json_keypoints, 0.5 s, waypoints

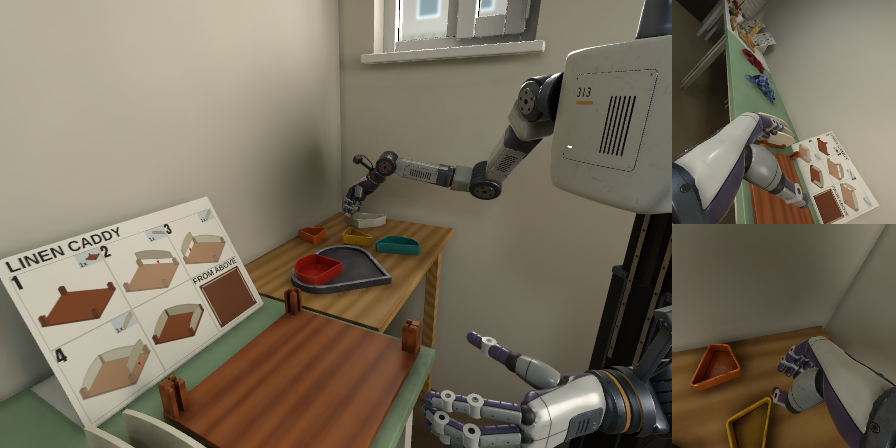R 448 -680 93, 42 17 -89, 23 -97 -8, 25, tips 15 27 124, 21 67 125, 4 67 125, -12 67 122, -28 70 109. L 515 272 198, 67 -74 1, -74 -66 8, 96, tips 15 12 123, 21 -106 124, 4 -106 125, -13 -107 122, -28 -104 102. Base. Camera 700 582 494, -15 -93 -33, -99 16 -2
{"right": {"points": [398.1, -700.5, 200.4, 442.8, -658.0, 95.0, 453.1, -701.2, 91.4], "thumb": [15.3, 27.3, 124.2], "index": [21.2, 66.8, 125.1], "middle": [3.9, 67.0, 125.5], "ring": [-12.1, 67.5, 121.6], "little": [-28.0, 69.6, 109.4]}, "left": {"points": [435.2, 361.6, 196.5, 472.3, 233.7, 202.6, 558.4, 310.8, 192.9], "thumb": [15.1, 12.0, 123.1], "index": [21.1, -105.6, 124.2], "middle": [4.0, -106.2, 125.3], "ring": [-12.6, -106.9, 121.5], "little": [-28.1, -104.4, 102.2]}, "base": [0.0, 0.0, 0.000]}

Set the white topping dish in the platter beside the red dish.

{"right": {"points": [305.5, -792.9, 186.9, 365.9, -784.2, 81.2, 353.0, -826.9, 79.7], "thumb": [15.4, 27.1, 124.2], "index": [21.5, 66.9, 125.1], "little": [-28.0, 69.7, 109.4]}, "left": {"points": [435.3, 361.5, 196.4, 472.4, 233.6, 202.6, 558.5, 310.8, 192.9]}, "base": [-0.1, -0.2, 0.000]}
